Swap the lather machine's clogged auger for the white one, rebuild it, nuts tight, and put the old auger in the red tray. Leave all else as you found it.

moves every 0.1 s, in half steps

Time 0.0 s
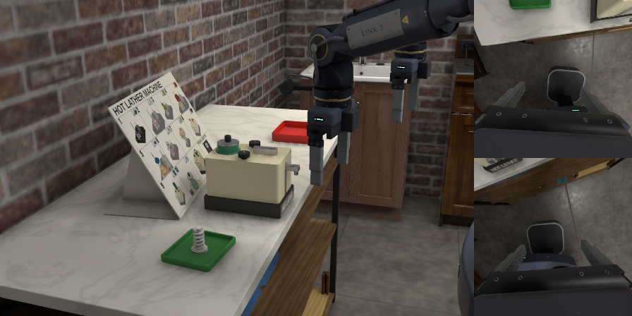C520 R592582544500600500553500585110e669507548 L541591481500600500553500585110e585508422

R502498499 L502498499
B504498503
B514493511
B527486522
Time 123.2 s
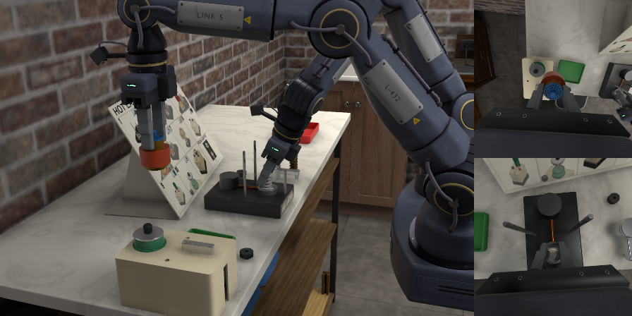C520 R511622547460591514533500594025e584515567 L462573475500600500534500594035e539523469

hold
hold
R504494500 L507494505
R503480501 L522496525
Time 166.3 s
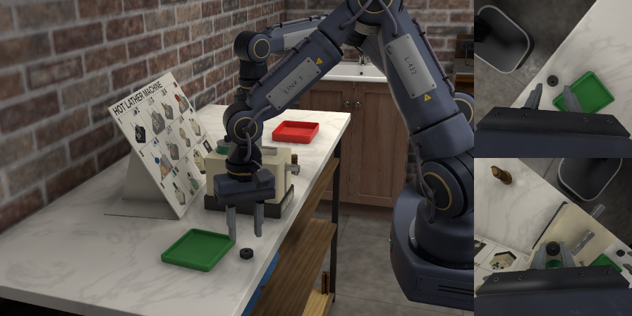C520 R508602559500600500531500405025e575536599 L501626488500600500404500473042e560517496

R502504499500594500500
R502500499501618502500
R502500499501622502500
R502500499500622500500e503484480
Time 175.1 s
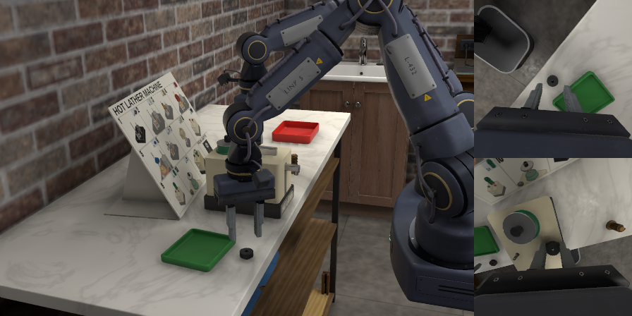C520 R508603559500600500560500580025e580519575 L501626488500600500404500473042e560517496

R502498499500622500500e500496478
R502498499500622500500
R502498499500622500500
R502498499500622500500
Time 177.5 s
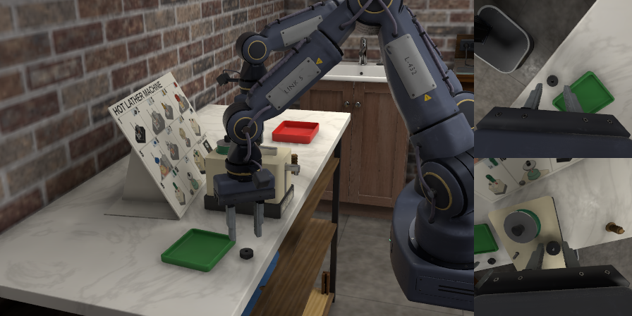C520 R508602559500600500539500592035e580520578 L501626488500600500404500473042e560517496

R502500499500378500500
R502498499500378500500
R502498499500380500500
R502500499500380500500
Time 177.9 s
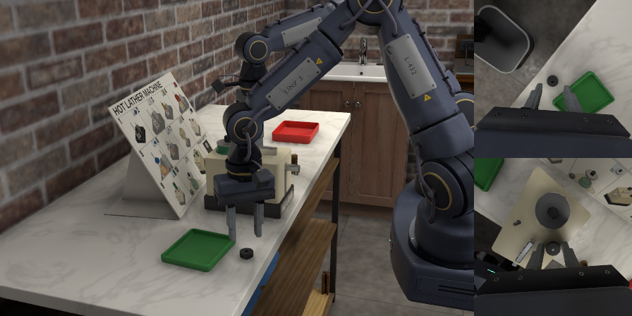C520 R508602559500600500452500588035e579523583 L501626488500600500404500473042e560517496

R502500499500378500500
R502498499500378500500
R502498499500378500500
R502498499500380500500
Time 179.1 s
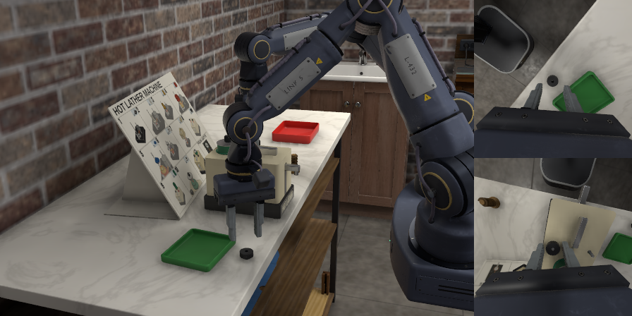C520 R508602559500600500505500400035e575534598 L501626488500600500404500473042e560517496

R502500499500428500500
hold
hold
R502498499500500500500
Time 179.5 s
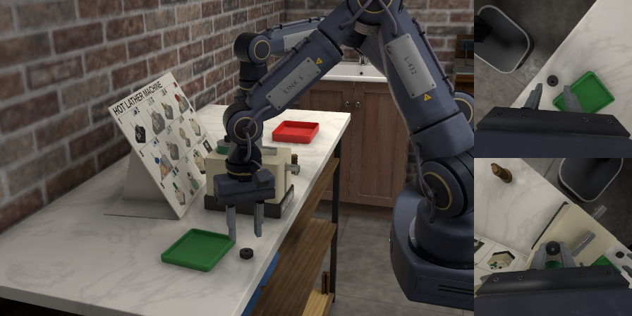C520 R508603559500600500536500407026e574537600 L501626488500600500404500473042e560517496

hold
hold
R502498499501500502494
hold
hold
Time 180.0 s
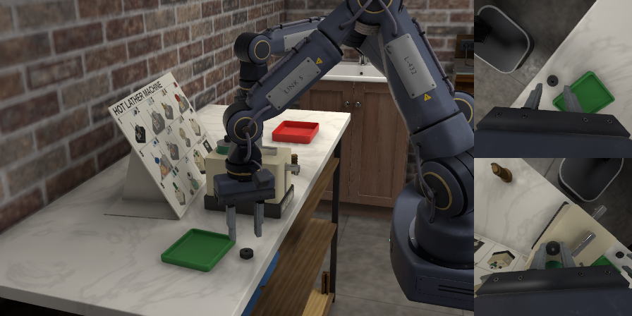C520 R508603559500600500537500407025e574536600 L501626488500600500404500473042e560517496

R502498499500550500500 L504524498
R502498499500600500500 L504546495
R502498499500620500500 L504550495
R502498499500620500500 L504538498502500499479
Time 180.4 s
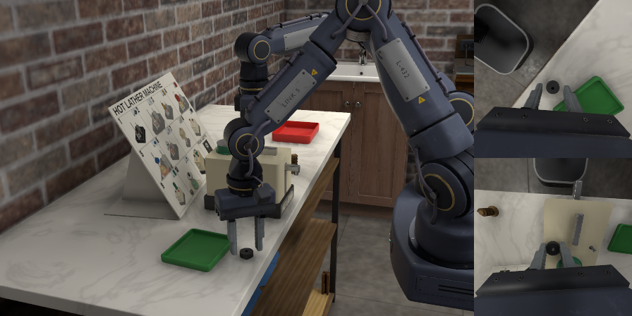C520 R508603559500600500469500405025e576533597 L501635487500600500404500473042e556520497

R502498499500622500500 L502524499
R502498499502622499500
R502498499502620499500e500488479
R502498499500622500500
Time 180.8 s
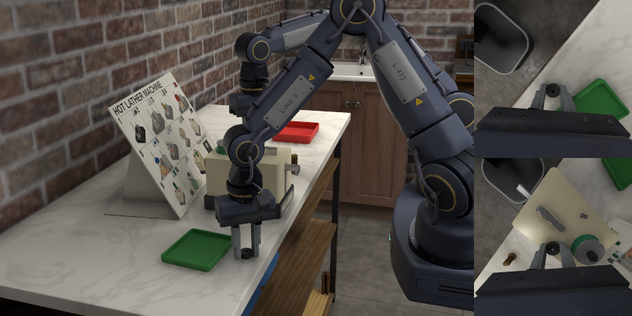C520 R508603559500600500406500465025e577529593 L501637487501600500404501473026e554521497

R502498499500620500500
R502498499500622500500
R502498499500622500500 L502498499500500500493
R502498499500620500500 L502498499500500500504
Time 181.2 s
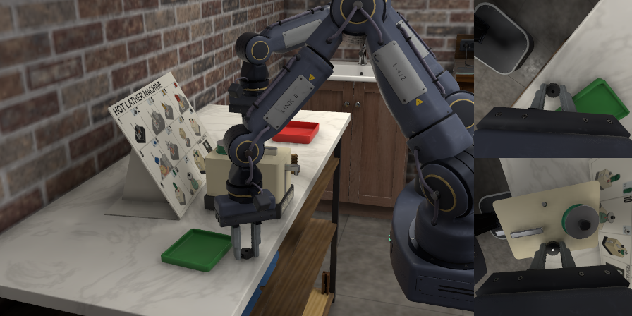C520 R508603559500600500414500552025e579525587 L501637487501600500404501473026e554521497

R502498499500620500500
R502498499500622500500
R502498499500620500500
R502498499500620500500
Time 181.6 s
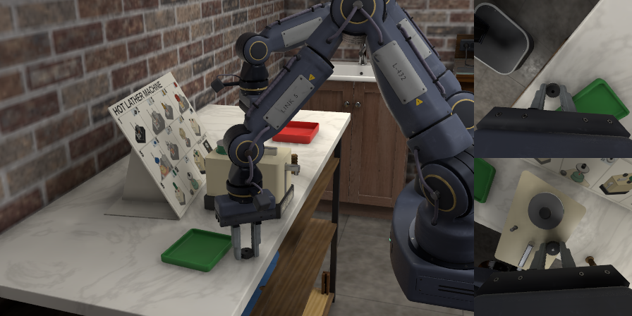C520 R508603559500600500487500599025e580522581 L501637487501600500404501473026e554521497

R502498499500620500500
R502498499500620500500
R502498499500622500500
R502498499500620500500e500494478
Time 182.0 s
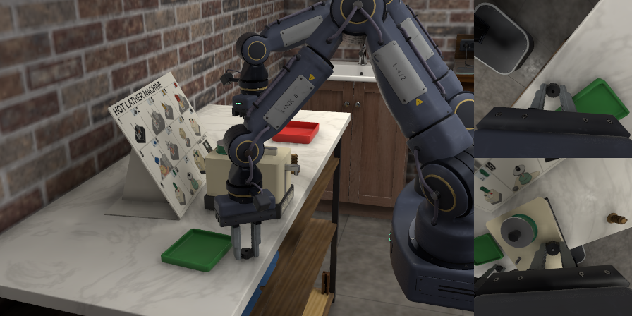C520 R508603559500600500569500573025e580519575 L501637487501600500404501473026e554521497

R502498499500620500500
R502498499500624500500
R502498499500622500500
R502498499500622500500
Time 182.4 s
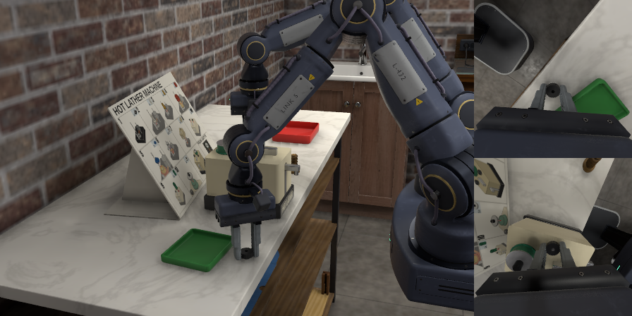C520 R508603559500600499599500490025e581517570 L501637487501600500404501473026e554521497

R502498499500622500500
R502498499500618500500
R502498499500620500500
R502498499500614500510
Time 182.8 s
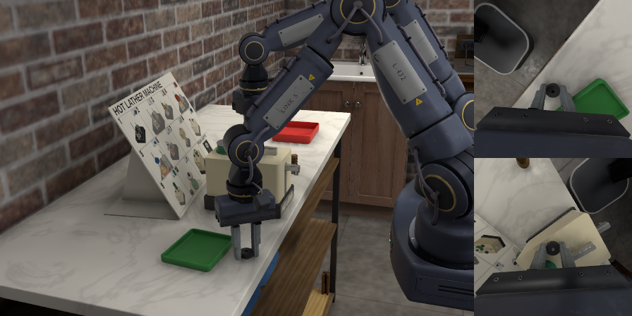C520 R508603559500600500555500416025e581516562 L501637487501600500404501473026e554521497

R502498499500570500500
hold
R502498499500504500500
hold
hold
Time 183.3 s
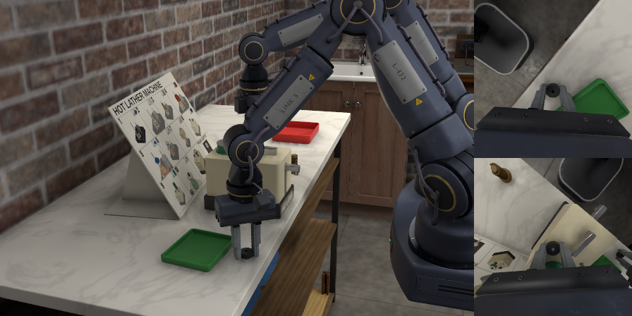C520 R508603559500600500536500407025e581516560 L501637487501600500404501473026e554521497

hold
hold
R503500501502492499500
R503500501502450499500
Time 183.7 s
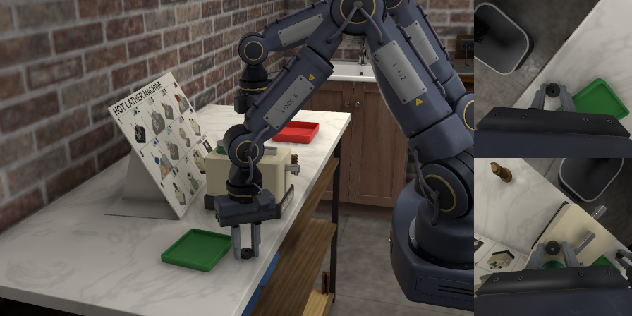C520 R507603559500600500538500408035e581516560 L501637487501600500404501473026e554521497

R503498501500404500500
R503498501498382501500
R503498501500380500500e496506540
R502500499500380500500
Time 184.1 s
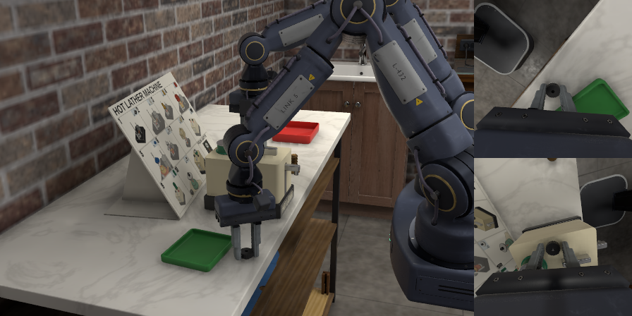C520 R508603559500600500593500463035e581517567 L501637487501600500404501473026e554521497

R502498499500382500500
R502498499500380500500
R503498501500378500500
R503498501500380500500
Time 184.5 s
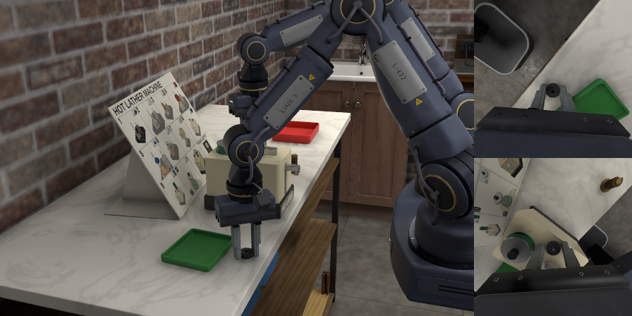C520 R508603559500600500587500549035e581518573 L501637487501600500404501473026e554521497

R502500499500380500500
R502500499500378500500
R503500501500380500500
R504498500500380500500
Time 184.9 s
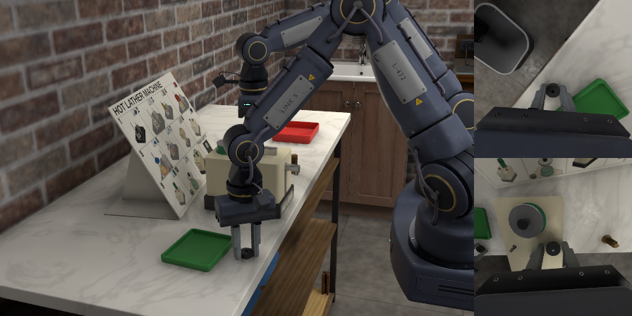C520 R508603559500600500517500599035e580520579 L501637487501600500404501473026e554521497

R504498498500378500500
R502498499500380500500
R502500499500378500500e491520530
R502500499500380500500
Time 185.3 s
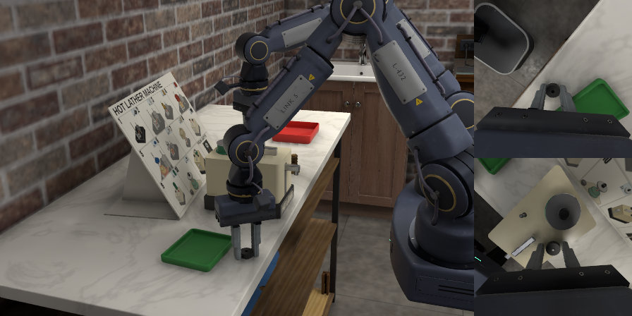C520 R508603559500600500433500574035e579523585 L501637487501600500404501473026e554521497

R502500499500380500500
R502498499500380500500
R502498499500378500500
R503498501500378500500
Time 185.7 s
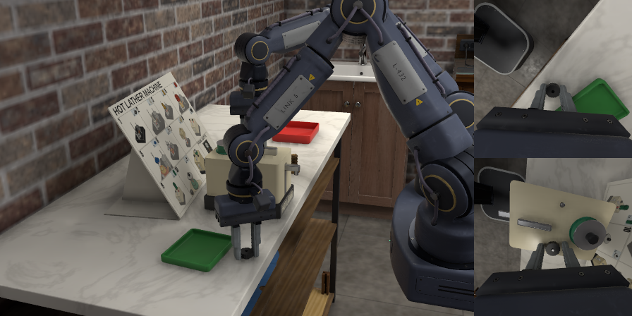C520 R508603559500600500400500494035e578527590 L501637487501600500404501473026e554521497

R502498499501380502500
R502500499501380502500
R502500499500380500500e489526526
R502498499500380500500
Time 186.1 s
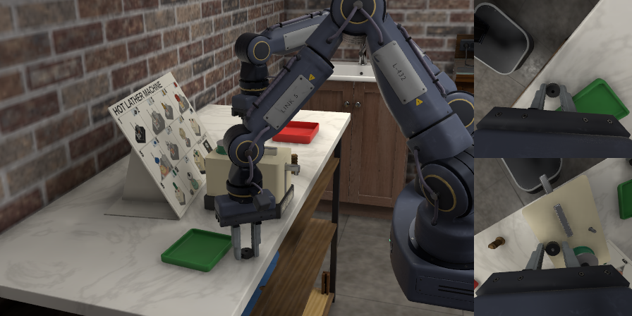C520 R508603559500600500443500418035e576531595 L501637487501600500404501473026e554521497

R502498499500380500500
R502498499500378500500
R502500499500388500465
R502500499500428500500
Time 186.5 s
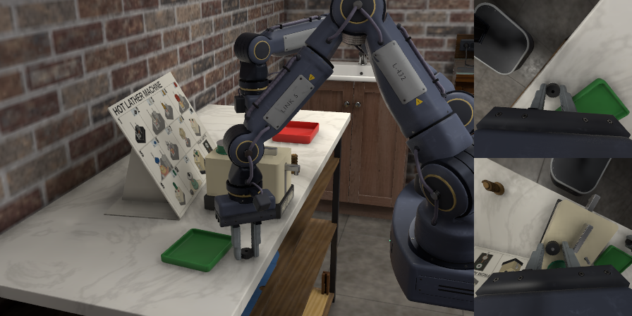C520 R507603559500600500525500403035e575536599 L501637487501600500404501473026e554521497

R502500499500472500500
hold
hold
hold
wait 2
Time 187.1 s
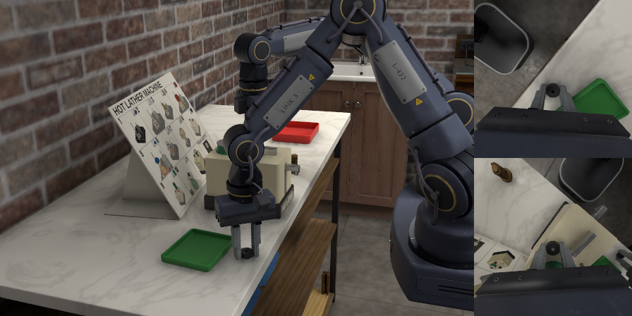C520 R507603559500600500537500407025e574536600 L501637487501600500404501473026e554521497

R502498499500546500500
R502498499500594500500
R504498498500614500500e506484486
R504498498500610500500
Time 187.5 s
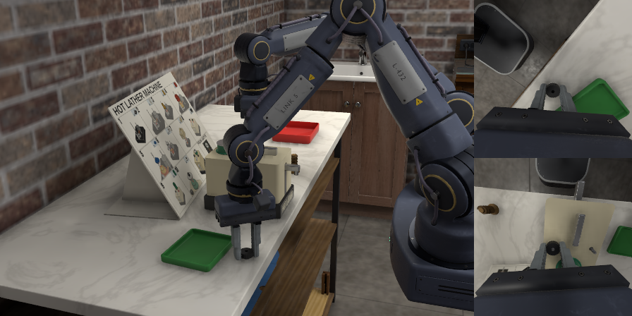C520 R507603559500600500473500404025e575534597 L501637487501600500404501473026e554521497

R504498498500612500500
R504498498500612500500
R504498498500614500500
R504498498500612500500
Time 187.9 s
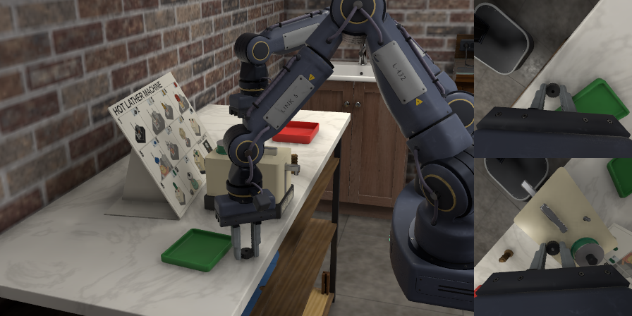C520 R508603559500600500411500455025e577529593 L501637487501600500404501473026e554521497

R504498498500612500500
R504498498500614500500
R501498497500614500500
R501498497500612500500e500490482
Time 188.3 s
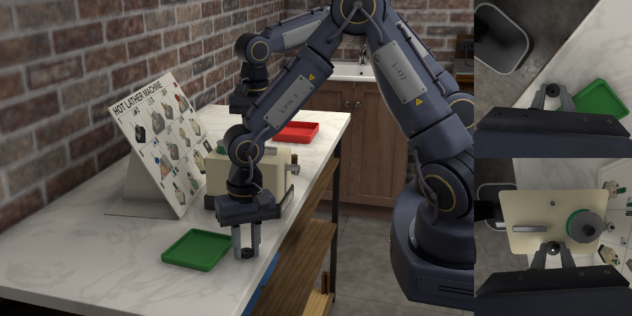C520 R508603559500600500407500536025e578525588 L501637487501600500404501473026e554521497

R501498497500614500500
R501498497500614500500
R501498497500614500500
R501498497500614500500
